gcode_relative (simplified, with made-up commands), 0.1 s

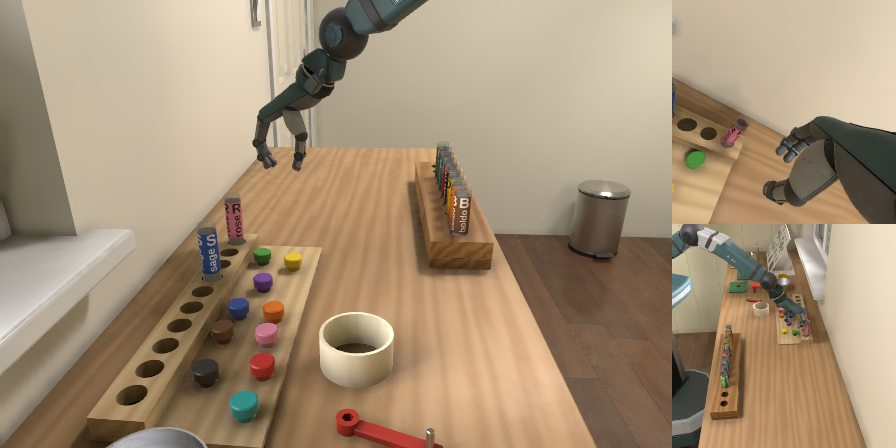R 762 62 157, 0 0 -100, 100 7 0, 38, tips 15 20 124, 24 73 125, 6 74 126. Base. Camera 257 750 394, 46 -80 -39, -87 -50 -1

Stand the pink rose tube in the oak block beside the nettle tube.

G91 G1 X9.2 Y18.9 Z-1.9 A-0.3 B0.4 C1.2 S38.8
